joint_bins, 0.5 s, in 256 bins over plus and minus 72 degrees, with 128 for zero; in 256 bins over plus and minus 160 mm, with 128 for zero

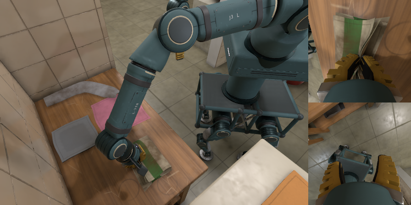R joints -41 56 -17 122 -14 13 15, 400 20 734, 0 0 -100, 48 -88 0, 71. L joints 20 80 -50 60 42 62 75, 491 502 594, -23 -22 -95, 69 65 -31, 1. Torso joints 20. Camera 367 764 1231, 12 -64 -76, -99 -16 -3

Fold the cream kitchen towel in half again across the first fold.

128 128 128 128 128 128 128 204 136 136 127 105 124 144 134 4 128
